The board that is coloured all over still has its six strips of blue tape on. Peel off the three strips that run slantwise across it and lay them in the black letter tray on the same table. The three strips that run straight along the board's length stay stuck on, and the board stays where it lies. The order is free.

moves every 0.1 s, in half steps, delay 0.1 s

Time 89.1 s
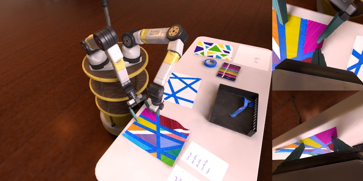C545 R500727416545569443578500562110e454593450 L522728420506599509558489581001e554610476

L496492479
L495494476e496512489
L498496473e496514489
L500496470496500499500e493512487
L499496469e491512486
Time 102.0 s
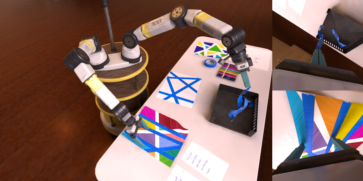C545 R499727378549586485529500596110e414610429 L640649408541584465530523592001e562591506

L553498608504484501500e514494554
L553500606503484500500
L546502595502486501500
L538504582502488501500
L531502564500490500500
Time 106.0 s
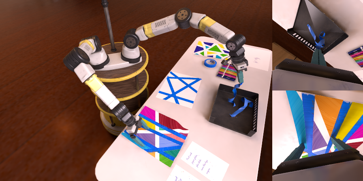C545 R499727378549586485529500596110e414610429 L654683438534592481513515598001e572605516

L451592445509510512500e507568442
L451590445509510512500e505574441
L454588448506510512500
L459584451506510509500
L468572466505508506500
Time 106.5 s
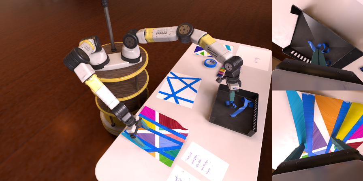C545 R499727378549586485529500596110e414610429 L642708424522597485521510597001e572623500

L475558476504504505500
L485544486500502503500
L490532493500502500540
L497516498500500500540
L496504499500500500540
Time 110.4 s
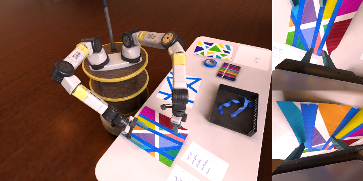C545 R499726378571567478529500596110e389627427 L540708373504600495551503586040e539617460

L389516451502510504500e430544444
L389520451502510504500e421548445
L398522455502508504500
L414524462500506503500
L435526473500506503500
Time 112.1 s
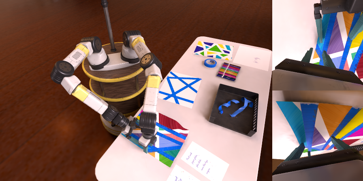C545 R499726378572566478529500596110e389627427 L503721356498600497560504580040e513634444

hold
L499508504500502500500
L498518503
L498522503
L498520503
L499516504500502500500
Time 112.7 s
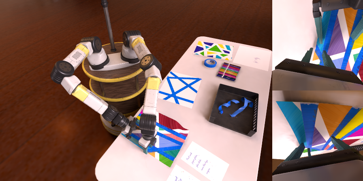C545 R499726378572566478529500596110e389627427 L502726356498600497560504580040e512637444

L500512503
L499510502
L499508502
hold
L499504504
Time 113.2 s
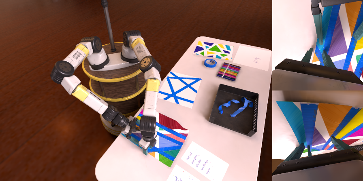C545 R499726378572566478529500596110e389627427 L502728356498600497561503579040e511639443

hold
hold
L500504503500500500475
hold
hold
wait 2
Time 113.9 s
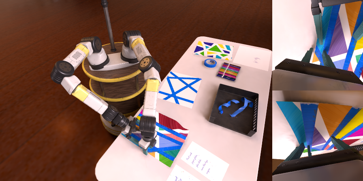C545 R499726378572566478529500596110e389627427 L502728356498600498561503579024e510639443

hold
L502502507
hold
hold
hold
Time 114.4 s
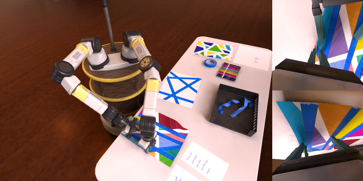C545 R499726378572566479529500596110e389627427 L502728356498600497561504579015e511639443

hold
hold
L501502506499500502520
hold
L502502507499500502500
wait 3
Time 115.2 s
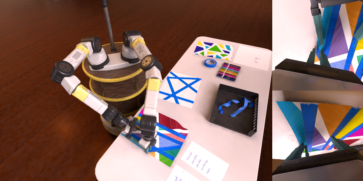C545 R499726378572566479529500596110e389627427 L502728356497600496561505579035e513637444

hold
hold
hold
L504504505500498500480
hold
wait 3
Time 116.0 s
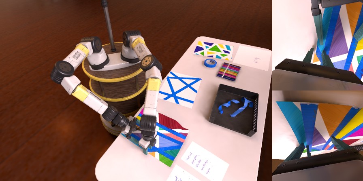C545 R499726378572566479529500596110e389627427 L502728356497600496560505580025e513638444

hold
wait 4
L497500498
L494498495499500502493
L494498498500502500493
L497498500500502500493
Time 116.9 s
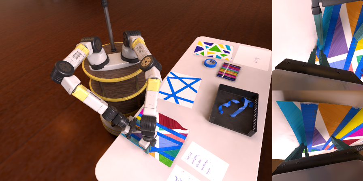C545 R499726378572567479529500596110e389627427 L502728355497600496560505579015e511638443

hold
L500496503500500500487
hold
hold
hold
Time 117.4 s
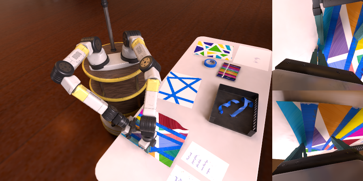C545 R499726378572567479529500596110e389627427 L502728355497600496561505579001e511639443

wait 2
L506496505
L515494504
L522492504
L528492506498498499500
L534492505496498499500
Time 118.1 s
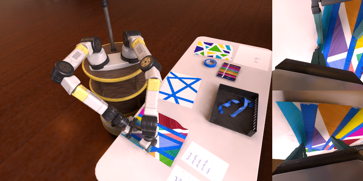C545 R499726378572566479528500596110e389628427 L504727356496600496561505579001e513637444

L540494503494500498500e530500510
L544492501
L548494504497498498500
L549494505497500498500
L558492507497500498500
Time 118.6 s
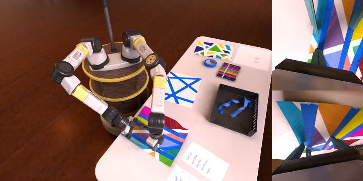C545 R499726378572566479528500596110e389628427 L515725356498600493561507579001e521636447

L565492507497500498500
L575490507497500498500
L585490507495500496500
L591492509493498492500
L590490508492498491500e537502521
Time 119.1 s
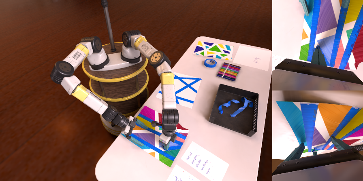C545 R499726378572566479528500596110e389628427 L535723357500599490561508579001e529635451

L588486510490500493500
L591486509487500490500
L590486508481500488500
L590484508480498487500
L594484509479498484500
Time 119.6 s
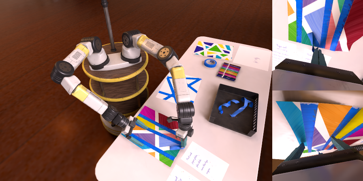C545 R499726378572567479528500596110e389628427 L559720359509597477561513578001e543630460

L591484506481500485500e539490535
L588484507483500487500e534500531
L588486507485498486500e526504525
L588486507487498485500e521508519
L590486508488498486500
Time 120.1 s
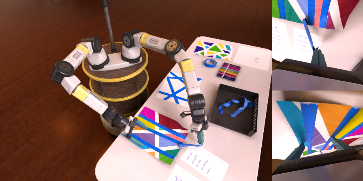C545 R499726378572567479529500596110e389627427 L584717361522590463563516576001e552628469

L588486507487498487500
L582488508488498486500
L574490506490500487500
L564492506493500490500
L554496506496498492500
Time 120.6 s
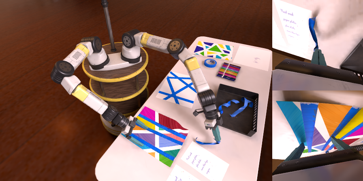C545 R499726378571567479529500596110e389627427 L607714362532583454564517575001e556631473

L528498503
hold
L499496502
hold
hold
L503484512500498500500
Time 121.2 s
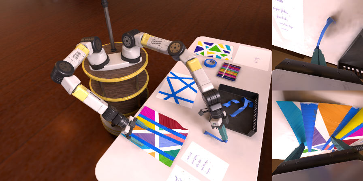C545 R499726378571567479529500596110e389627427 L613714363535582454564516575001e556633472

L512466524500496503500
L519448537502496504500
L522440547503494502500e520462533
L527424556503492502500
L533412565504490505500
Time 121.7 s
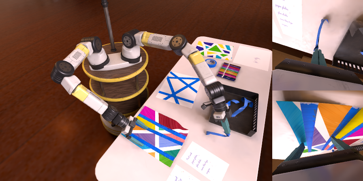C545 R499726378571567479529500596110e389627427 L617702371535583457560515578001e561621481

L537404571505490506500
L537406571505490506500
L539410575505488506500
L541414579505488504500e508460542
L546422585505486504500
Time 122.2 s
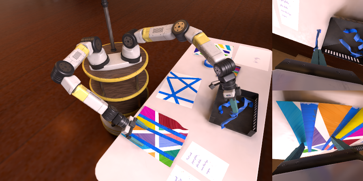C545 R499726378571567479529500596110e389628427 L628677390535586464551515585001e564605494

L549432590505486504500
L552444597503484502500
L555456602503484502500
L557470607502484501500
L557482607502484501500e514492554
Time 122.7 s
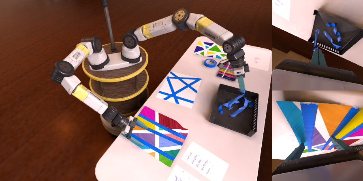C545 R499726378571567479529500596110e389628427 L643662416537588472538513591001e566596509

L552494597502484501500
L546502585500486500500
L535502567501488498500
L526502552501492498500
L518500536500494500500
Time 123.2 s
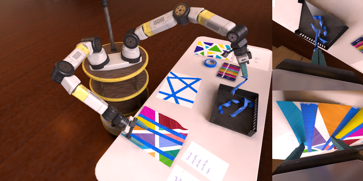C545 R499726378571567479529500596110e389628427 L656662439540589477526513596001e568595520

L514500531
L505500516500498500500
hold
L497496500
hold
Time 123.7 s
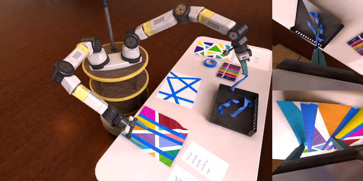C545 R499726378571567479529500596110e389628427 L658662444541589478524513596001e569595522

hold
hold
hold
L494498501
hold
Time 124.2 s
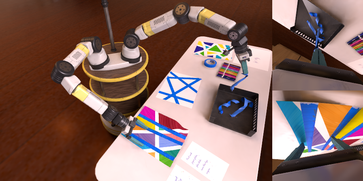C545 R499726378571567479529500596110e389628427 L658662444541589478524513596001e569594522

hold
hold
hold
hold
hold
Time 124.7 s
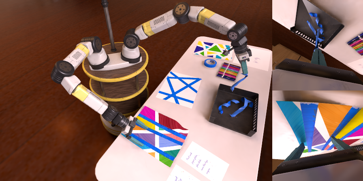C545 R499726378571567479529500596110e389628427 L658662444541589478524513596001e569594522

hold
L497496500
hold
hold
hold
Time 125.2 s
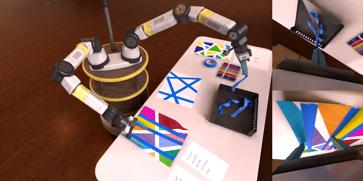C545 R499726378571567479529500596110e389628427 L658662444541589478524513596001e569594522

hold
hold
hold
hold
hold
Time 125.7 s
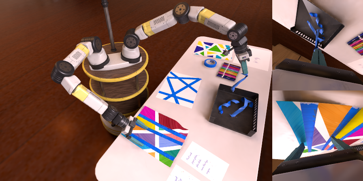C545 R499726378571567479529500596110e389628427 L658662444541589478524513596001e569594522

hold
hold
hold
hold
hold
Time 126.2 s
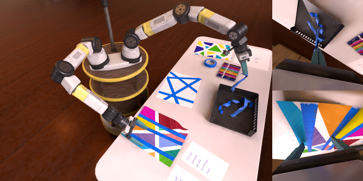C545 R499726378571567479529500596110e389628427 L658662444541589478524513596001e569594522

hold
L501518498502500501500
L504540495502500504500
L506562492504500505500e519550479
L507574490504500505500
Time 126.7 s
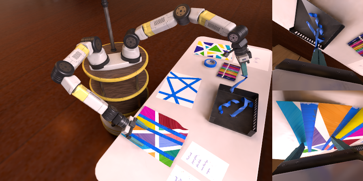C545 R499726378571567479529500596110e389628427 L659668443539590479524512596001e571600519

L505588481504502508500
L497594470504504508500
L483592457504506505500
L470582444503508502500
L460572437502510501500
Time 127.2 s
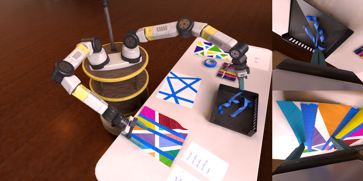C545 R499726378571567479529500596110e389628427 L658693434532593481527510596001e574617507

L455566433502512501500
L456564439502510501500e493552457
L463562446499508502500
L475554463498506499500
L481544475498506499500
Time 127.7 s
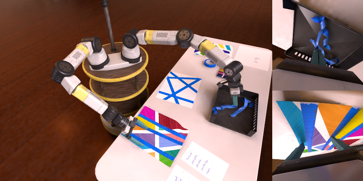C545 R499726378571567479529500596110e389627427 L648712418529594479535510593001e572629497

L487536485
L492528494500500500540
L496514499500500500540
L497502500498500499540
L497498500498500499540
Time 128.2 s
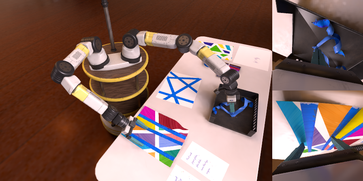C545 R499726378571567479529500596110e389627427 L646720415529593478537510592001e571633495

L497496500500500500540
L499496502500500500521
hold
hold
hold
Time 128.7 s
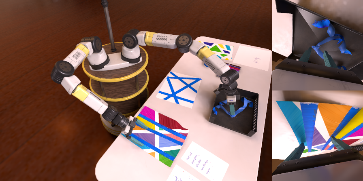C545 R499726378571567479529500596110e389628427 L646720415529593478537510592050e571633495

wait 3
L496478502
L496456502
L494434501501502498500
L487424497503506500500
L460418487508520499500
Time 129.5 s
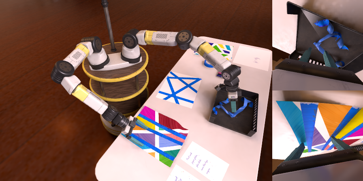C545 R499726378571567479529500596110e389628427 L645707414529593478539509592050e571625496

L427426477515536497500e489442502
L403454469518548496500
L393486466520554497460
L388506462520558497460
L388514462520558497460e484492475
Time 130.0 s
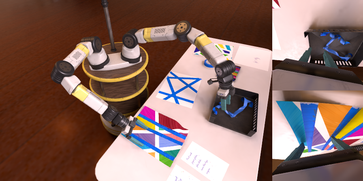C545 R499726378571567479529500596110e389628427 L620698405523596482575494566040e567612495

L390518463520558497460e485502471
L387520464518558499500e483504467
L387518464516558499500e481506463
L388518462516558499500e479510459
L388518462516558499500e477514455
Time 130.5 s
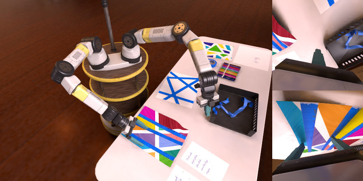C545 R499726378571567479529500596110e389627427 L590704395517598487598485514000e562612487

L388518462514558501500e474518452
L390518463513558503500e472522451
L391520465513558503500e468524450
L401518468512554501500e468526453
L413520472509546502500
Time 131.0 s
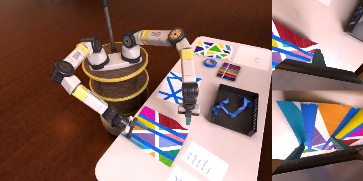C545 R499726378571567479529500596110e389627427 L560709385510599493590488459000e554616474

L433520479506536502500
L448520486503526502500
L469520491503516502500
L485522496502508501500
L494514501
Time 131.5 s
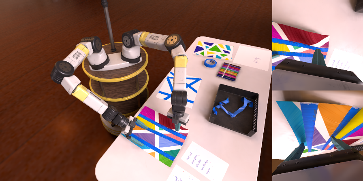C545 R499726378572567479529500596110e389627427 L548716381507600495579491440000e550621468

hold
hold
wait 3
L502498501
hold
hold
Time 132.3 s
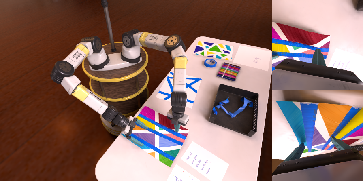C545 R499726378572567479529500596110e389627427 L549716381507600495579491440000e550621468

hold
L499510502502500501500
L498522503
L498530503502500504500
L498532503502500504500
L498530503503500502500e499534492
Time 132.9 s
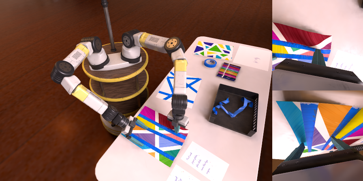C545 R499726378571567479529500596110e389627427 L548722381505600496580494440000e550626467

L495526504
L498520503500500503500
L499518502500500503500
L499514502502500501500
L499510502
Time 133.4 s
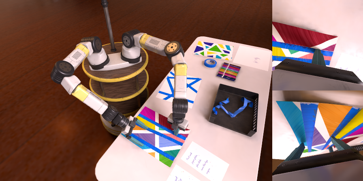C545 R499726378571567479529500596110e389627427 L548728381503600498580497439000e550631466

L504506498
L509504494
L514504491
L520504487
L524504485
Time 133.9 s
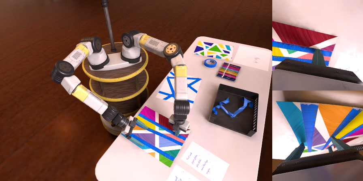C545 R499726378572566478529500596110e389628427 L550728379502600499579498439000e548633464

L525504484
L524504485
L525504487
L527504485498500499500
L525504484
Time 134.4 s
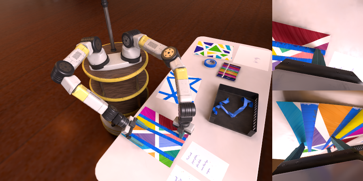C545 R499726378571566478529500596110e389627427 L556728375502600499579498439000e544638460

L523504487
L521504489
L519504492
L515504494
L510504497
